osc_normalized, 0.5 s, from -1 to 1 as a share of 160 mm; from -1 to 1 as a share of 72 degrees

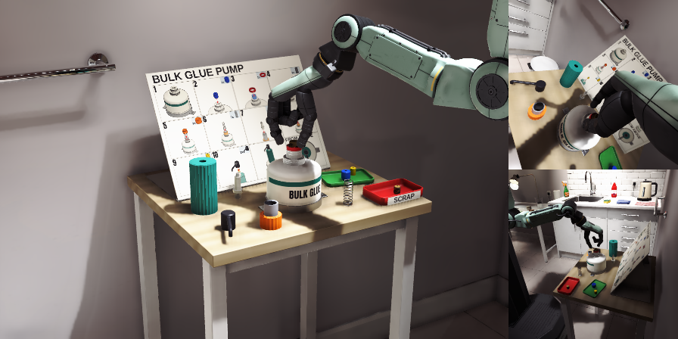R 535 133 156, 2 1 -100, 87 49 2, 17, tips 20 31 149, 20 81 150, 8 53 90, -14 49 80. Camera -647 963 607, 80 -50 -34, -53 -85 -1

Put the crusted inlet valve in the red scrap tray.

[0.057, -0.076, 0.022, 0.002, -0.004, 0.010, 0.71, 0.000, 0.000, 0.000, 0.000, 0.000, 0.000, 0.000, 0.000, 0.000, 0.000, 0.000, 0.000]
